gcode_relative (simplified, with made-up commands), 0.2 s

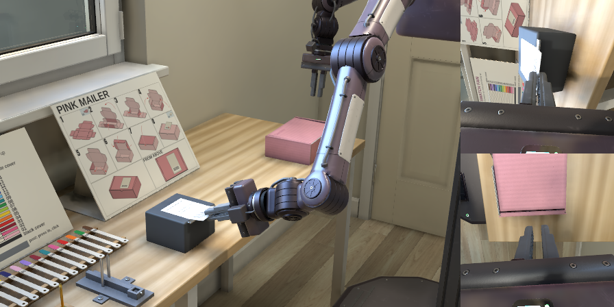R 435 -138 151, -1 21 -98, 100 7 0, 12. L 325 649 83, 92 -1 -39, -39 0 -92, 3. Base. Camera -362 1713 713, 48 -80 -36, -85 -52 1

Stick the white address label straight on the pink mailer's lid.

T2 G91 G1 X0.4 Y0.8 Z17.6 A0.0 B0.0 C0.0 S0.5
M100 (base) 0.0 -0.1 -0.1
